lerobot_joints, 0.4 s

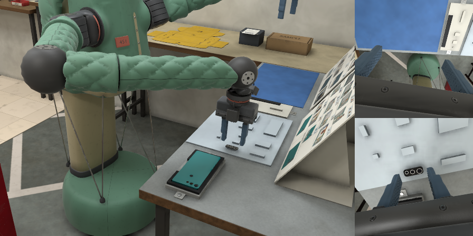R joints 99 47 -99 101 -85 86 -46, 796 -236 44, 0 0 -100, 99 17 0, 47. L joints 119 56 -95 106 -69 104 -128, 694 316 317, 0 0 -100, 0 -100 0, 110. Torso joints 487. Camera 1212 -1103 600, -52 72 -46, 80 60 3
{"right_j1.pos": 98.7, "right_j2.pos": 47.3, "right_j3.pos": -99.2, "right_j4.pos": 101.4, "right_j5.pos": -85.3, "right_j6.pos": 85.9, "right_j7.pos": -46.0, "right_grip.pos": 43, "left_j1.pos": 119.3, "left_j2.pos": 56.4, "left_j3.pos": -94.5, "left_j4.pos": 106.4, "left_j5.pos": -68.9, "left_j6.pos": 104.1, "left_j7.pos": -128.0, "left_grip.pos": 100, "t1.pos": 487.0}

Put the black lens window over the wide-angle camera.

{"right_j1.pos": 97.5, "right_j2.pos": 47.4, "right_j3.pos": -99.5, "right_j4.pos": 101.5, "right_j5.pos": -86.4, "right_j6.pos": 84.9, "right_j7.pos": -46.0, "right_grip.pos": 43, "left_j1.pos": 119.3, "left_j2.pos": 56.4, "left_j3.pos": -94.6, "left_j4.pos": 106.4, "left_j5.pos": -68.9, "left_j6.pos": 104.1, "left_j7.pos": -128.0, "left_grip.pos": 100, "t1.pos": 487.0}
